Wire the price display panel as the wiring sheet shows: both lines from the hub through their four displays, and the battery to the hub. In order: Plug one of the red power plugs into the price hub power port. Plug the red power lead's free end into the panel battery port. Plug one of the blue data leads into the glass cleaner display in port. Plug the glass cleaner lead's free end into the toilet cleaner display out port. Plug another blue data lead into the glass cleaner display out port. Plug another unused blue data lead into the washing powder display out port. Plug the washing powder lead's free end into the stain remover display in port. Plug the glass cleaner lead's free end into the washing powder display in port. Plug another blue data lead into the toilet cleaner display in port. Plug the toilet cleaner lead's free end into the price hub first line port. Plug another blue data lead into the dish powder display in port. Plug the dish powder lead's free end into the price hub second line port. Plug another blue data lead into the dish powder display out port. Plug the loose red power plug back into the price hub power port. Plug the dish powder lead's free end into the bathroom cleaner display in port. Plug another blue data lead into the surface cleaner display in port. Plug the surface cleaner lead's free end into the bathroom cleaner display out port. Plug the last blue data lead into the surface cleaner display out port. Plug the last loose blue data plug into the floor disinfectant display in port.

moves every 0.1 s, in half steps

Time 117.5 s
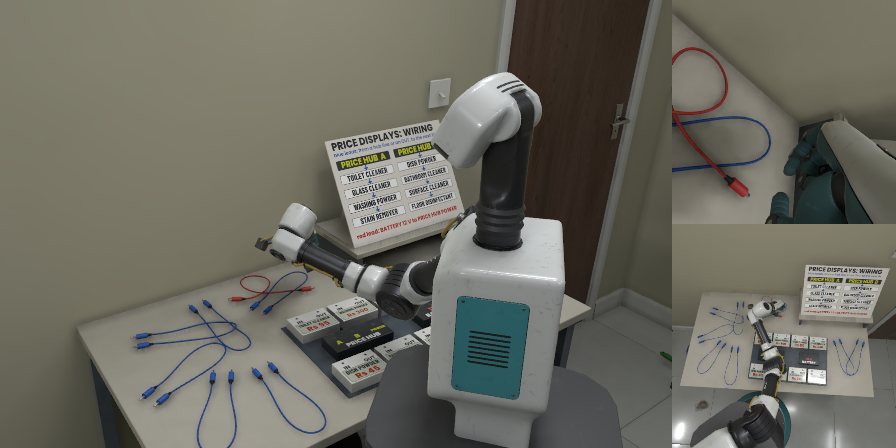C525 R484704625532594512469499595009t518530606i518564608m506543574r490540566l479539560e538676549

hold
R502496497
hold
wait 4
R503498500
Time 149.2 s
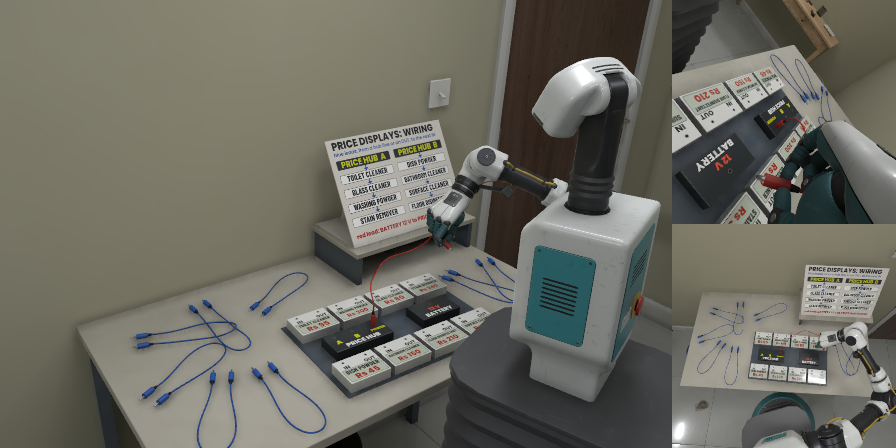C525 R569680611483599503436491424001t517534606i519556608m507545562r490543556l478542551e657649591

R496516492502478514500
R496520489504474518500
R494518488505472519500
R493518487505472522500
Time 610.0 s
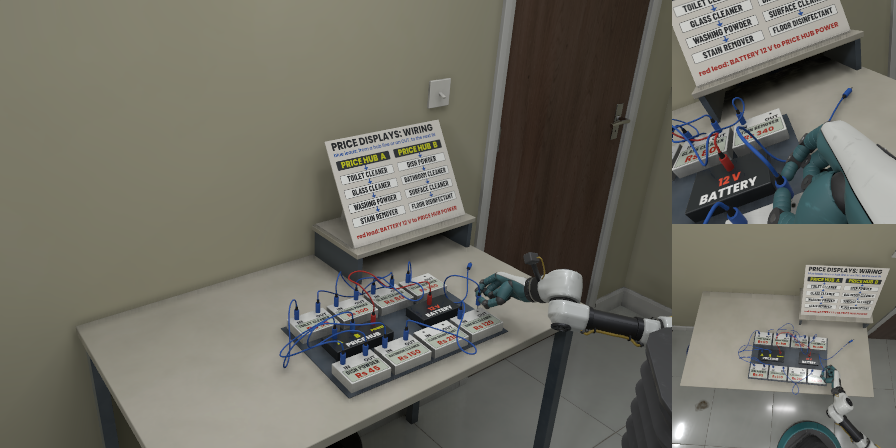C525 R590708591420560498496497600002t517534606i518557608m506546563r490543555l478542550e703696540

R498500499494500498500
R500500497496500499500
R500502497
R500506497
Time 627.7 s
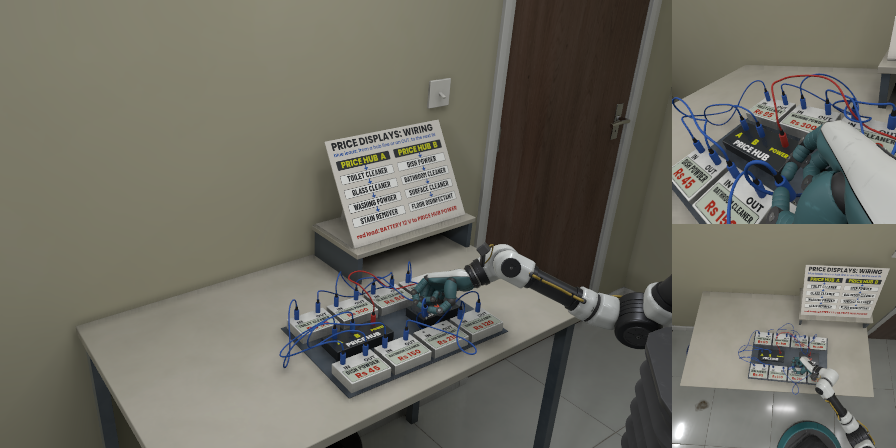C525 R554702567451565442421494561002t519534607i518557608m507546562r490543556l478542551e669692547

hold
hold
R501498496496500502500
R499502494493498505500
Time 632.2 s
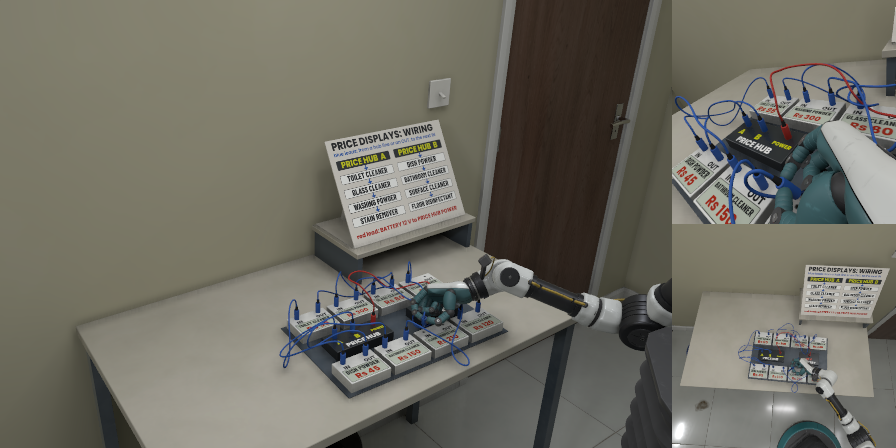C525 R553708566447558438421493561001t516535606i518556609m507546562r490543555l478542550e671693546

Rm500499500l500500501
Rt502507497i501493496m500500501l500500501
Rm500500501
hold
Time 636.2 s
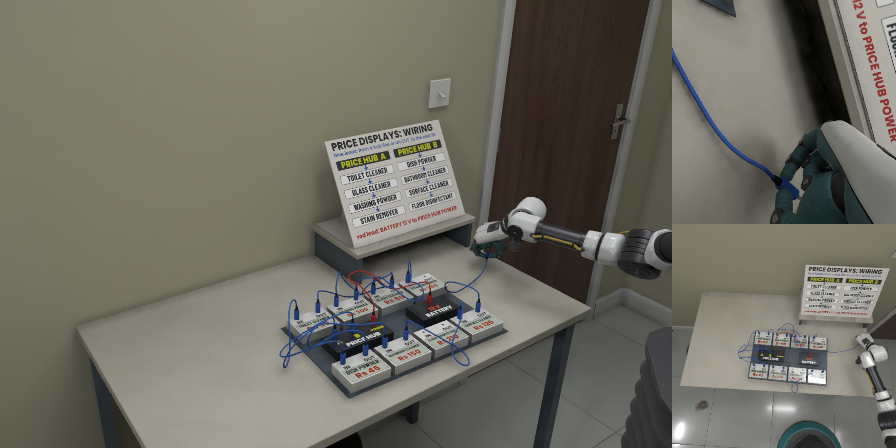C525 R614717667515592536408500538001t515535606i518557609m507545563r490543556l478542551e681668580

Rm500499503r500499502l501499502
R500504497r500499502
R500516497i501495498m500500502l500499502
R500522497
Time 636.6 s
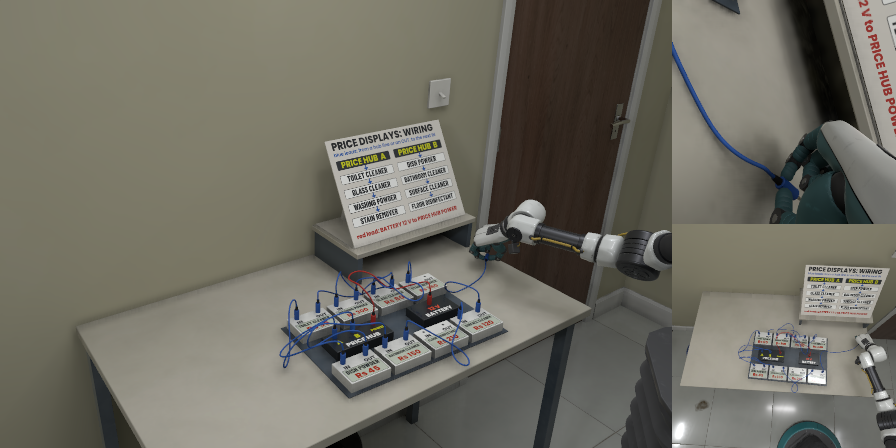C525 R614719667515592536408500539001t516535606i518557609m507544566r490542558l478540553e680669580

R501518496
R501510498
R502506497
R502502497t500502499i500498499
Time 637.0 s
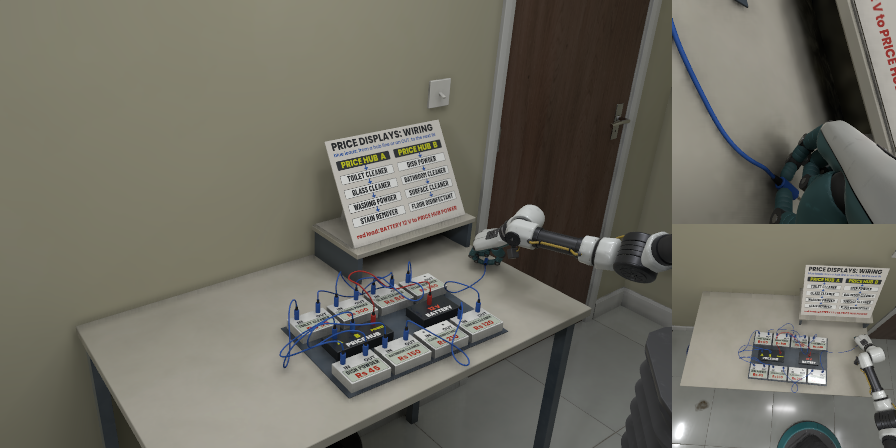C525 R613723667515592536408500539001t516535606i518557609m507544566r490542558l478540554e678669579

Rt500501500i500499500
Rt500498500i500502500
Rt500496500i500505500
Rt500493500i499509499m500500502r500500502l500500501
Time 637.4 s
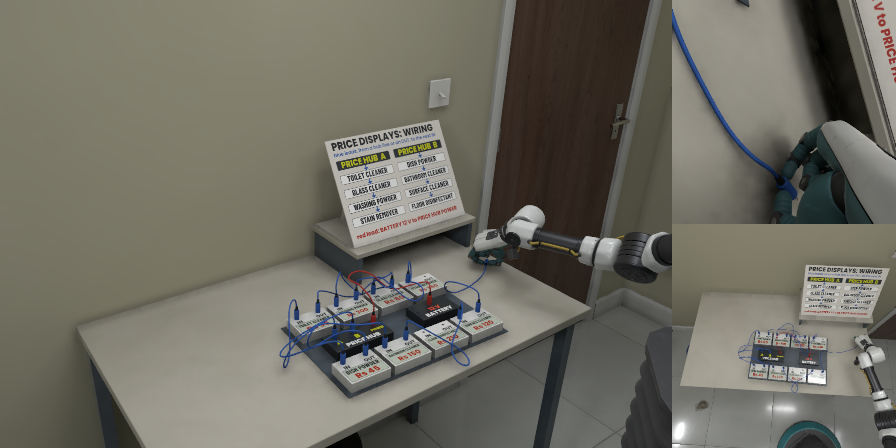C525 R614723667515592536408500539006t515532606i518560609m507544567r490542559l478540554e678670579

Rt501495501i499508499m500499505r500499504l501499503
Rt502499500m500499505r500499505l501498503
Rt502502500i500500499m500500505r500499505l501499503
R501490496i500498500r500499503
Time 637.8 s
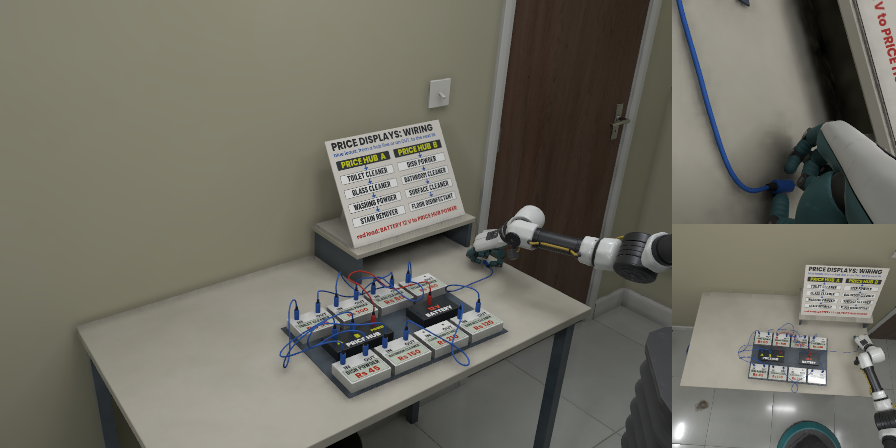C525 R614723667515592536408500539011t517529607i517566608m507543572r490541564l479538557e678670579

R501478496r500500502l500500502
R502464497r500500501
R501452498499500502500
R501446498496500502500l500501501
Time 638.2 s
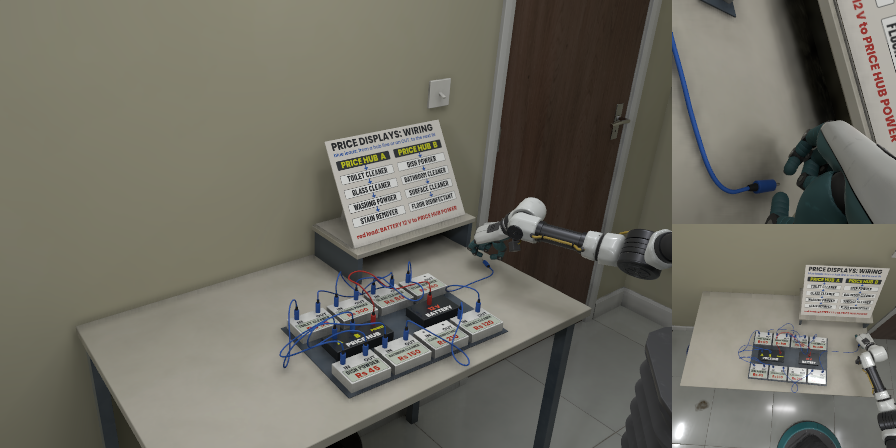C525 R614716667515592535408500539009t518530607i517565608m507544574r490540566l479538559e681668580

R501446496493500502500
R502456497
R502476497
hold
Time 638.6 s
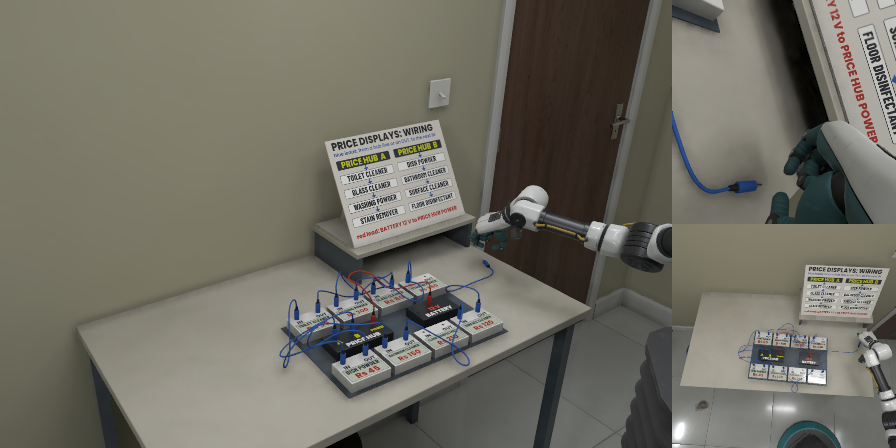C525 R614710667514593533408500538009t518530607i517565608m507544574r490540566l478539560e683665583

hold
R505496497498492499500
R507496495497484498500
R509494495495476496500
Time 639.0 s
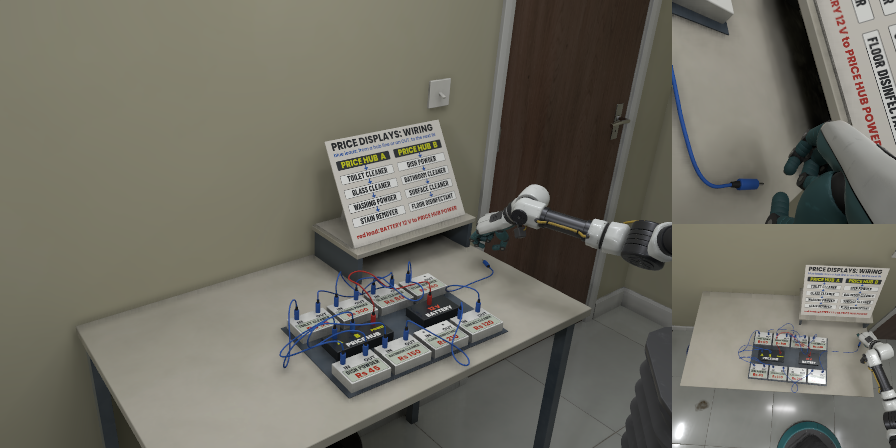C525 R614710666513594533405502531009t518530607i517565608m507544574r490540566l478539560e684664584

R508488493495470496500
R506482492497466498500
R505480491498464499500
R503480490499464502500
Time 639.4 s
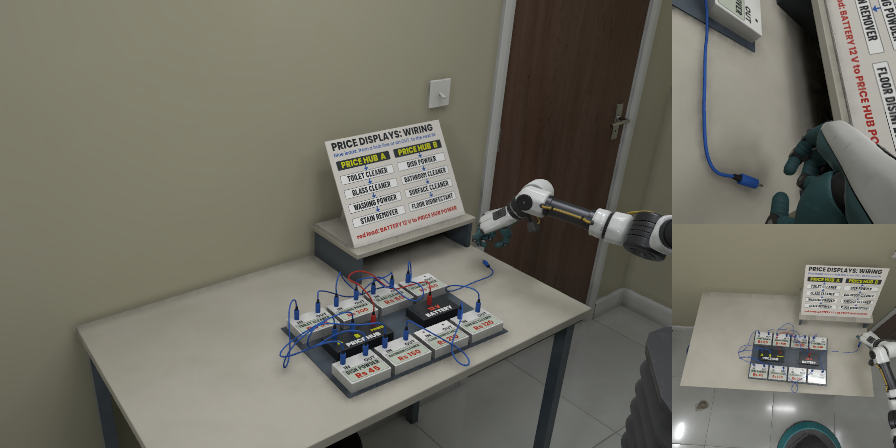C525 R615708665507594533400504507009t518530607i517565608m507544574r490540566l478539560e686659587

R500480490500466503500
R499484492501468506500
R499494492501472506500
R499512494502478504500
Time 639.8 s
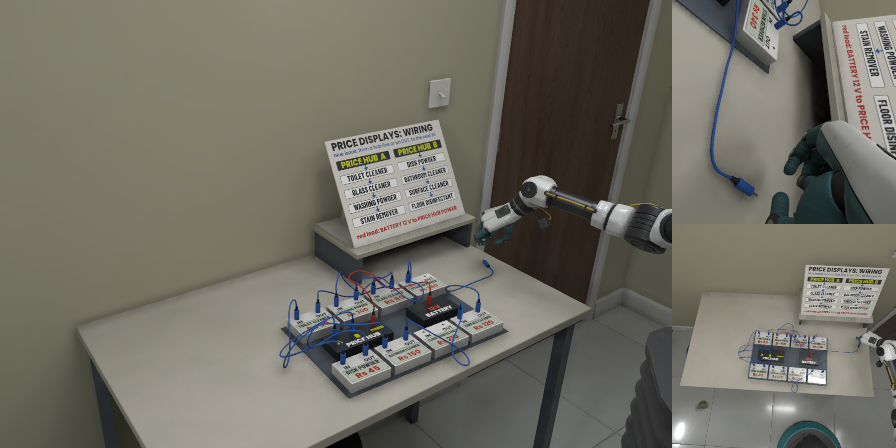C525 R614706664496594534401501485009t518530607i517565608m507544574r490540566l478539560e686656589

R500524497502486504500
R500518497
hold
hold
hold
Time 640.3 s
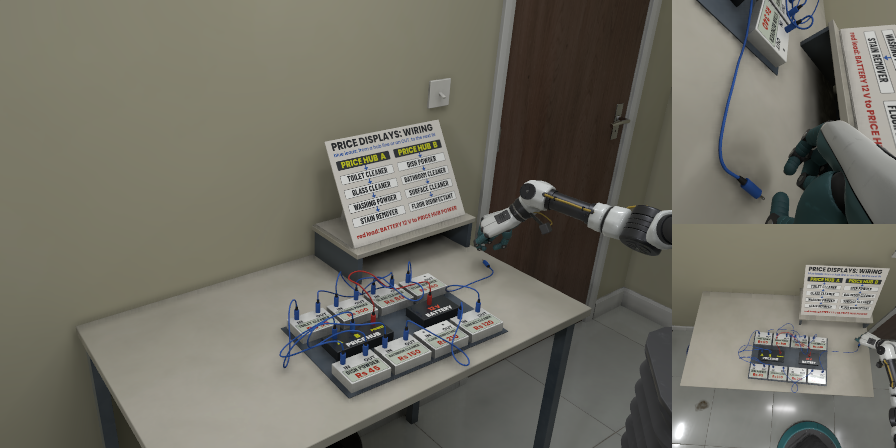C525 R614710665493594534402500481009t518530607i517565608m507544574r490540566l478539560e684656588

hold
R502502497509500502500
R502506497518500504500
R501512496523498503500
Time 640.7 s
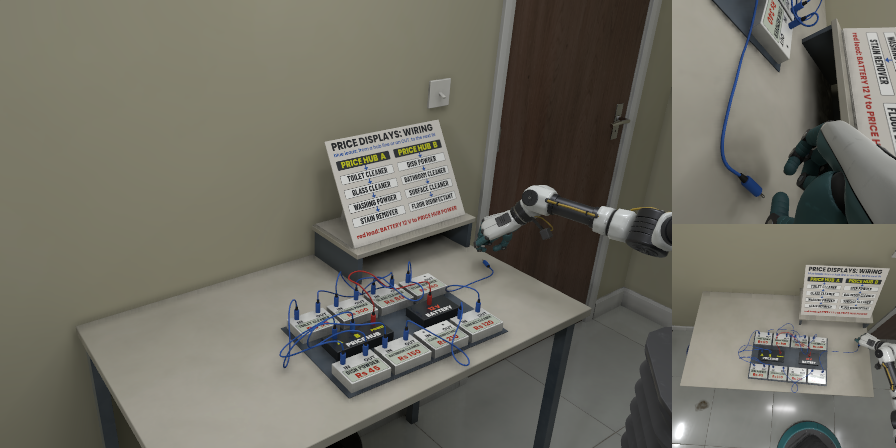C525 R614711665492591540402500481009t518530607i517565608m507544574r490540566l478539560e687657588

R501512496525498504500
R499516494526498505500
R499518494526500505500
R501520493523500506500
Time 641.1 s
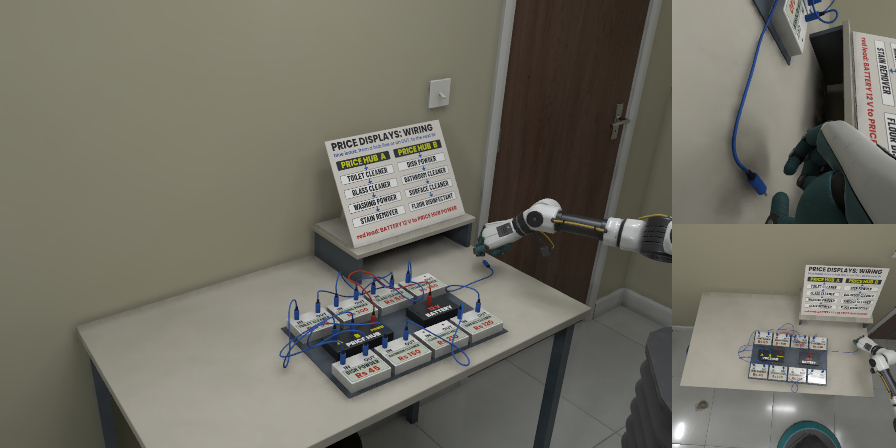C525 R613715665489581557402500480009t518530607i517565608m507544574r490540566l478539560e694661586

R501522493520498503500
R501524496513498503500
R500528497
R501522498
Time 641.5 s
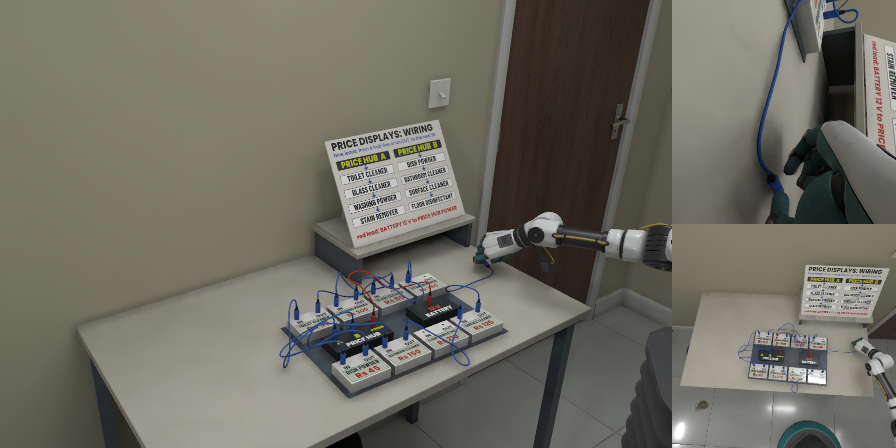C525 R613721665487577563402500479009t518530607i517565608m507544574r490540566l478539560e695665583

R500514497
R501510496
R501506496
hold
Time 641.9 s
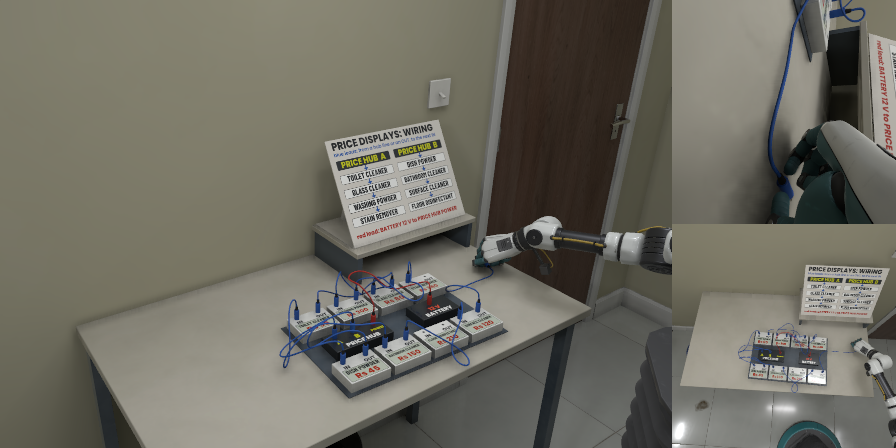C525 R613723665486576563402500479009t517530606i517565608m507544574r490540566l478539560e693667582

Ri500499500
hold
Rt501504500i501495500
Rt500504500
Rt500504500i500495500
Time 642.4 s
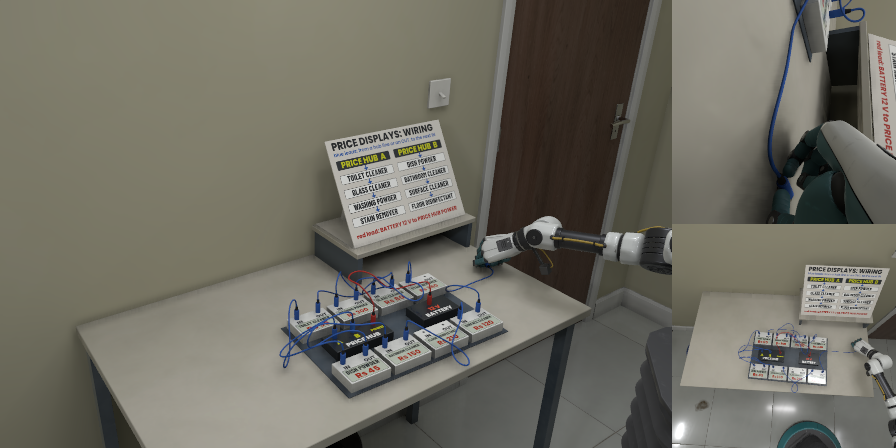C525 R613723665486576563402500479004t517533606i518561608m507544574r490540566l478539560e693667582

Ri500495500
Ri500495500
Rt500499500i500499500
Rt501502498i501497498r500500499l501500499
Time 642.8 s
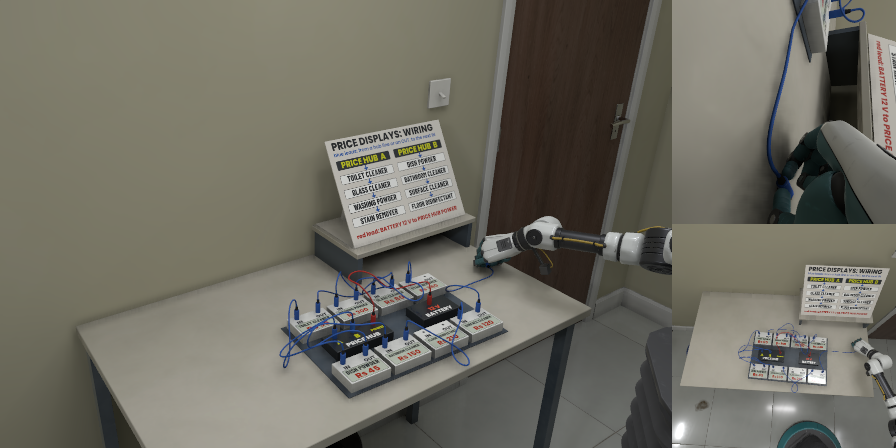C525 R613723665486576563402500479003t517534606i518559608m507544574r490540566l478539560e693667582

Rt501507496i501493496m500500497r500500497l501500497
Rt502510494i502490494
R502492497t501509495i502490495m500500497r500500497l501500497
R502482497t501510495i502489495m500500497r500500497l500500498
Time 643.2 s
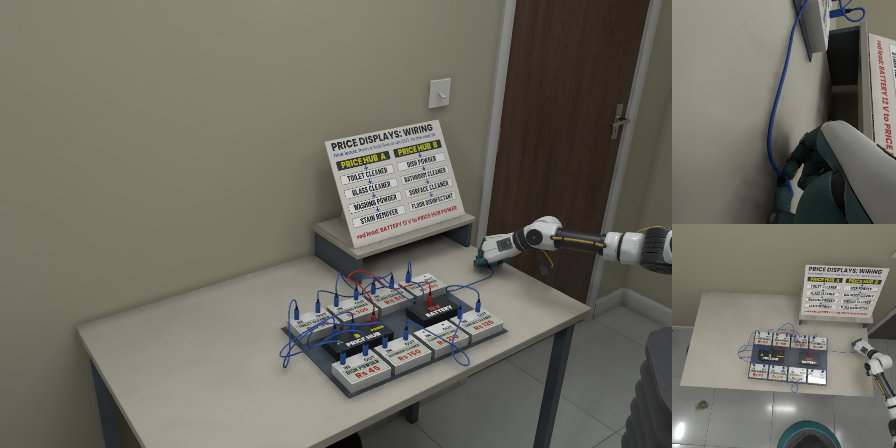C525 R613723665487577563402500479001t518535605i518558607m507544571r490540563l479539557e693667582

R500468497t501509496i502491496m500500497l500500498
R500456497t500505498i501494498m500500497r500500497l500500498
R501446496t500504498i501495498m500500497l500501498
R501442496m500500497r500501497l500501498
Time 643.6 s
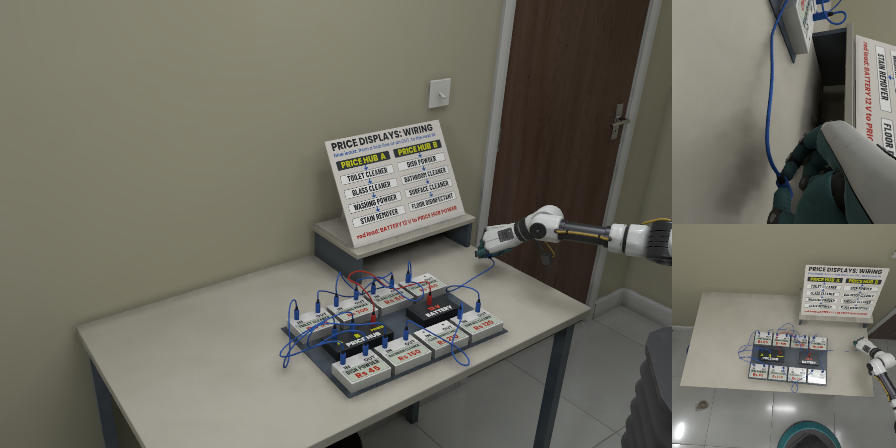C525 R613714665487577563402500479002t518534606i519557608m507544566r490540559l479540553e697663584

R501460496m500500497l500501498
Rm500500497l500501498
Rm500501498r499501498
hold
hold
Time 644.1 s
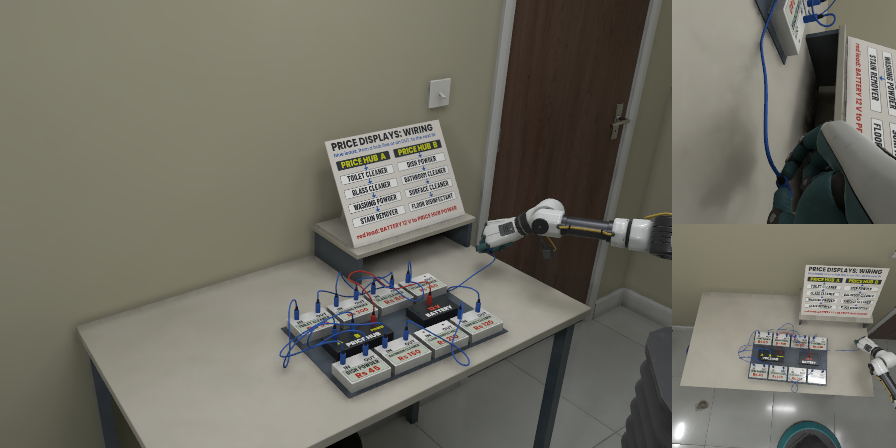C525 R613711665487577563402500479002t518534606i519557608m507545563r490542556l478541551e699660586

R501472496r500502499
R498444493498502499500
R494414482493506499500
R488404470487510500500
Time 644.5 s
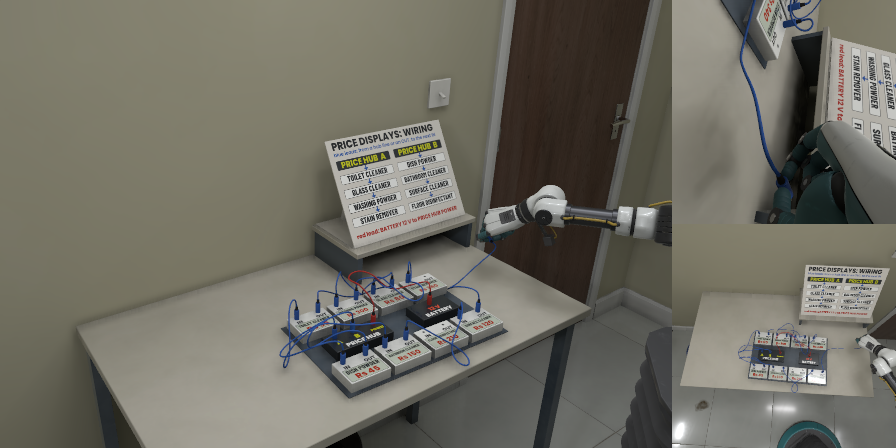C525 R612699663489579561402500482002t518534606i519557608m507545563r490543556l478541551e702654589

R483408456482516501500i501495497
R480428448474522500500
R479450445473526502500
R482464452475530503500
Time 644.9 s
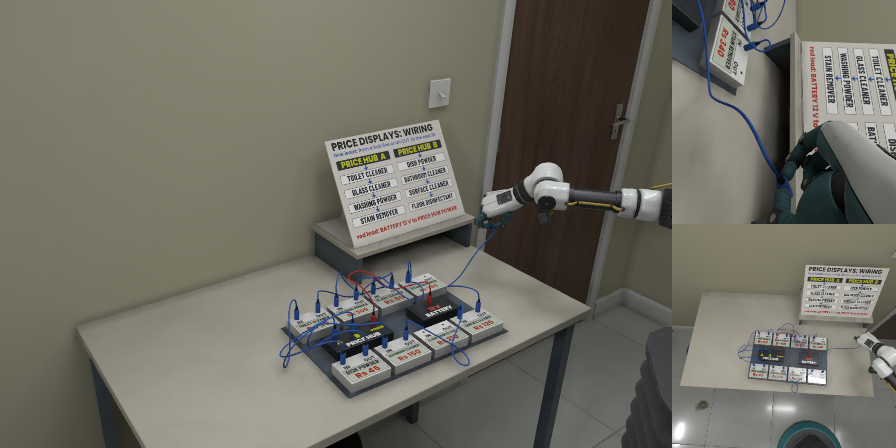C525 R609687654496587550400497496002t518534606i519557608m507545563r490543556l478541551e704644592

R485472455478532503500
R487478459481532505500
R487482462482534506500
R487484464484534508500
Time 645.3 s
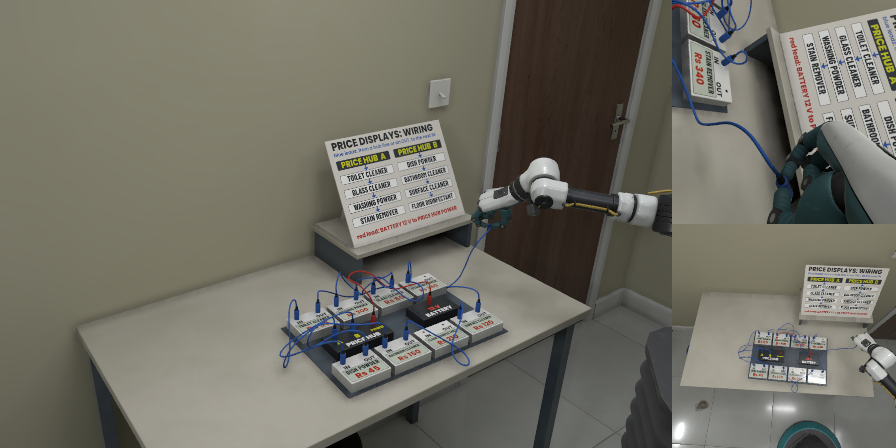C525 R606683645503594535403495523002t518534606i519557608m507545563r490543556l478541551e701648591

R486484466485534509500
R486486469487534510500
R488486473489534511500
R490486474489534511500
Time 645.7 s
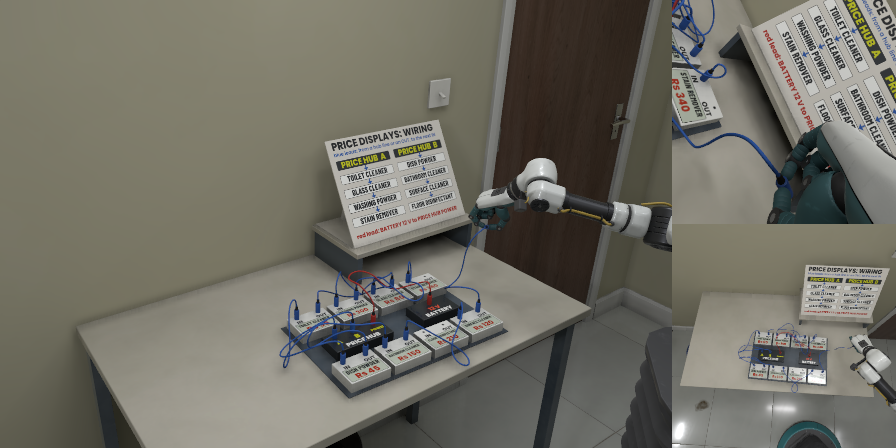C525 R603681639503596526411491544002t518534606i519557608m507545563r490543556l478541551e697656588

R489486476490534513500
R489486476490534513500
R489486479490534515500
R490486480492534517500
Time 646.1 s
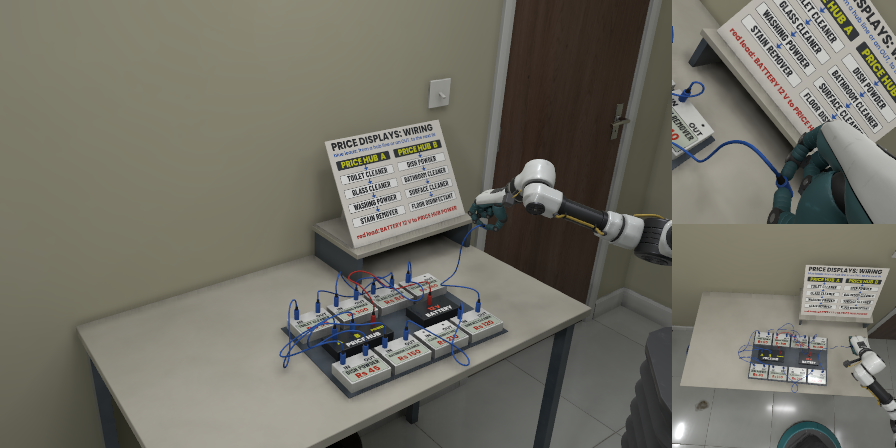C525 R601679634499598518426487565002t518534606i519557608m507545563r490543556l478541551e691662585

R492486481495534516500
R492484481495534516500
R492484484494532518500
R494484485495532519500
